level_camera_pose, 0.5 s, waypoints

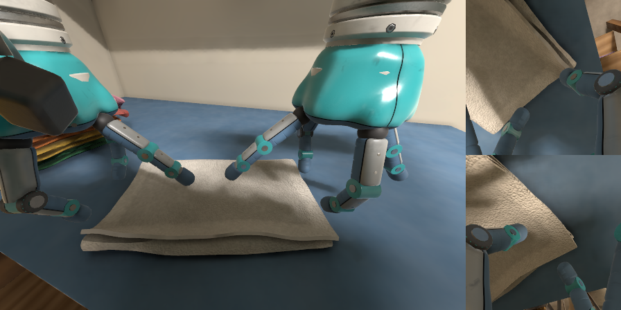R 95 117 136, -1 100 0, 3 0 -100, 44, tips 0 -29 123, 92 0 112, 0 29 123, -96 0 108. L -146 121 127, 0 100 0, 3 0 -100, 44, tips 0 29 123, 96 0 108, 0 -29 123, -90 0 114. Base. Head 6 31. Camera 186, 0 52 85, 100 0 0
R524529284499600500503500400044t500500500i500500500m500500500r500500500 L464530282500600500503500400044t500500500i500500500m500500500r500500500 B500500500 E500500

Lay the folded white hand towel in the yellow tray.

R525521287499600500503500400044i503500497r501500500 L462521284500600500503500400044r496500497
